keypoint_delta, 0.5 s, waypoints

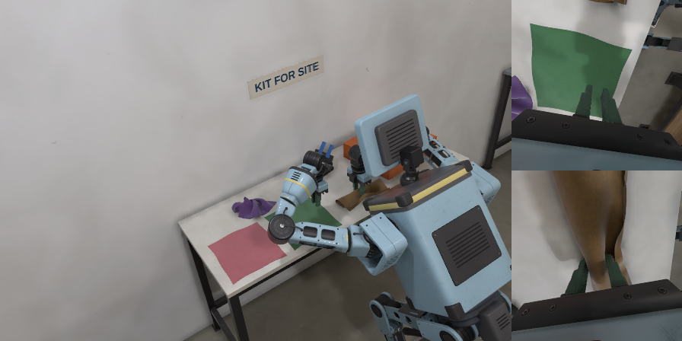R 329 1198 1477, 1 100 -2, 50 -2 -87, 32. L 113 1090 1309, -2 100 0, 49 1 -87, 17. Base. Camera 1213, -7 56 82, 99 13 0

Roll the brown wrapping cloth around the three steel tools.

R489492519529503447518485466 L528501487494504507477491538
